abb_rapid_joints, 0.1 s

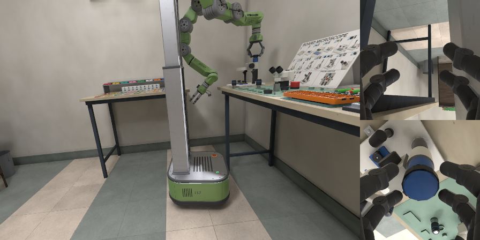R joints -46 37 41 21 138 122 -154, 487 216 1047, 0 -1 -100, 92 -38 0, 45, tips 18 -31 146, 18 30 146, -18 30 147, -18 -30 146. L joints -9 -43 23 72 144 115 -125, -11 205 731, -67 8 -74, -11 -99 0, 50, tips 18 33 147, 18 -33 147, -18 -33 147, -18 33 147. Torso joints 842. Base. Camera 47 -1208 943, -13 96 -26, 99 11 -8
T_ROB_R: MoveAbsJ [-45.5,36.7,40.5,20.9,137.9,121.6,-153.9], vmax, fine, tool0;
T_ROB_R: g_MoveTo 44.7;
T_ROB_R: Set_thumb [18.0,-30.6,146.4];
T_ROB_R: Set_index [18.4,30.1,146.4];
T_ROB_R: Set_middle [-18.4,30.4,146.6];
T_ROB_R: Set_ring [-18.4,-30.1,146.3];
T_ROB_L: MoveAbsJ [-9.3,-43.1,22.6,72.0,143.8,114.9,-125.5], vmax, fine, tool0;
T_ROB_L: g_MoveTo 49.8;
T_ROB_L: Set_thumb [18.4,33.0,146.5];
T_ROB_L: Set_index [18.4,-32.8,146.9];
T_ROB_L: Set_middle [-18.4,-32.8,146.9];
T_ROB_L: Set_ring [-18.4,32.8,146.9];
Set_torso [842.1];
Set_base [0.0,0.0,0.0];

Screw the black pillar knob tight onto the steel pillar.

T_ROB_R: MoveAbsJ [-45.5,36.6,40.6,20.9,137.9,121.6,-153.9], vmax, fine, tool0;
T_ROB_R: g_MoveTo 43.0;
T_ROB_R: Set_thumb [18.0,-28.1,146.3];
T_ROB_R: Set_index [18.4,27.6,146.4];
T_ROB_R: Set_middle [-18.4,27.5,146.5];
T_ROB_R: Set_ring [-18.4,-27.7,146.3];
T_ROB_L: g_MoveTo 50.2;
T_ROB_L: Set_thumb [18.4,32.9,146.5];
T_ROB_L: Set_index [18.4,-33.1,147.0];
T_ROB_L: Set_middle [-18.4,-33.1,147.0];
T_ROB_L: Set_ring [-18.4,33.1,147.0];
